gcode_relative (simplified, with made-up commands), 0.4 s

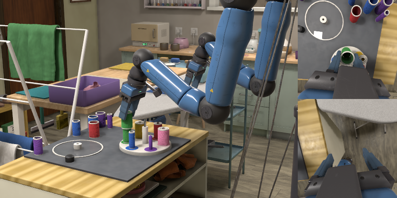R 474 -312 143, 35 -1 -94, -1 -100 0, 94. L 515 147 130, 34 -3 -94, -9 -100 0, 40. Base. Camera -383 1543 604, 48 -84 -24, -87 -50 -1

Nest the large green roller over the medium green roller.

T2 G91 G1 X0.4 Y-0.2 Z-44.2 A0.0 B0.0 C0.0 S37.8
